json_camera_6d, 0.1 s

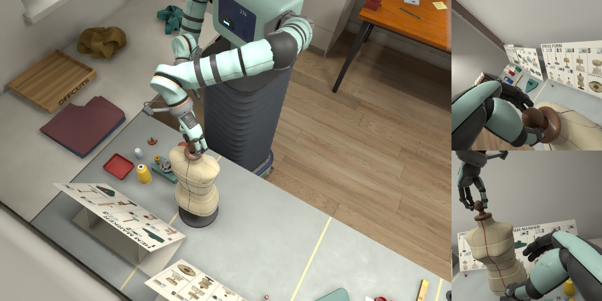R -123 -169 1118, 52 84 15, -75 54 -37, 50, tips 13 8 105, 17 71 105, 3 70 105. L -93 -14 928, -3 53 85, -70 -62 36, 34, tips 12 -16 104, 20 -63 105, 5 -63 105. Base. Camera 1263, 3 -53 -85
{"right": {"position": [-0.123, -0.169, 1.118], "rotation": [0.395, -0.078, -0.915, -0.755, 0.541, -0.372], "gripper": 0.050, "thumb": [0.013, 0.008, 0.105], "index": [0.017, 0.071, 0.105], "middle": [0.003, 0.070, 0.105]}, "left": {"position": [-0.093, -0.014, 0.928], "rotation": [-0.715, 0.580, -0.390, -0.698, -0.619, 0.361], "gripper": 0.034, "thumb": [0.012, -0.016, 0.104], "index": [0.020, -0.063, 0.105], "middle": [0.005, -0.063, 0.105]}, "base": [0.000, 0.000, 0.000]}

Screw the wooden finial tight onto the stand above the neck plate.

{"right": {"position": [-0.123, -0.169, 1.118], "rotation": [0.395, -0.079, -0.915, -0.755, 0.540, -0.373], "gripper": 0.050, "thumb": [0.013, 0.008, 0.105], "index": [0.018, 0.070, 0.105], "middle": [0.003, 0.070, 0.105]}, "left": {"position": [-0.093, -0.014, 0.928], "rotation": [-0.722, 0.575, -0.386, -0.692, -0.624, 0.363], "gripper": 0.027, "thumb": [0.012, -0.021, 0.104], "index": [0.020, -0.059, 0.105], "middle": [0.005, -0.059, 0.105]}, "base": [0.000, 0.000, 0.000]}
